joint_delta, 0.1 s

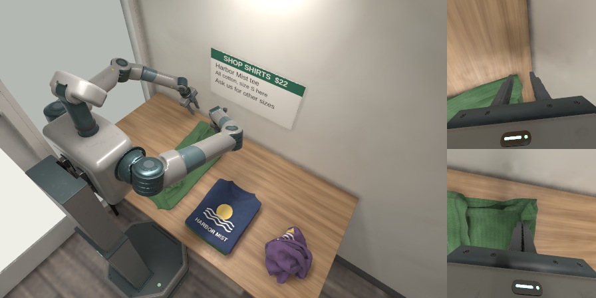R joints 75 15 -105 66 -111 65 -119, 745 -119 45, 21 -11 -97, -2 -99 11, 3. L joints 84 23 -112 70 -99 50 -37, 790 155 110, 31 -9 -95, 95 1 31, 45. Torso joints 887. Base. Camera -194 -705 1319, 53 33 -78, 57 -82 4

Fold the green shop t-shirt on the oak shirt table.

R512477497491496521517503 B500500500
